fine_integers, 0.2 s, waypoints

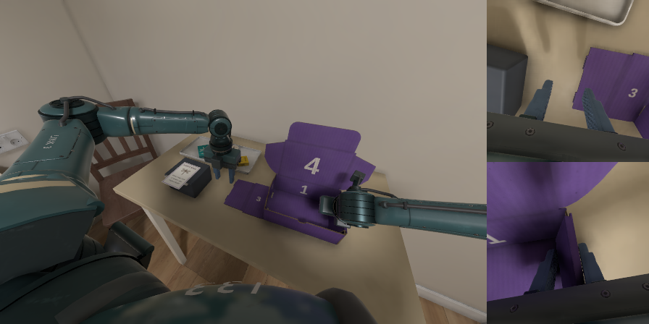R 506 -70 31, 61 -2 -79, 14 -98 13, 32. L 433 297 60, 0 -1 -100, 12 -99 1, 45. Base. Camera 104 41 471, 68 37 -64, 48 -88 0
50633,-6984,3062,28853,2673,9828,3196,43334,29692,5978,31306,1872,-59,4456,0,0,0

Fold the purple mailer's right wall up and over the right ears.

50668,-7025,3467,28467,2821,9997,3161,43347,29696,6014,31305,1870,-49,4456,-3,-2,0
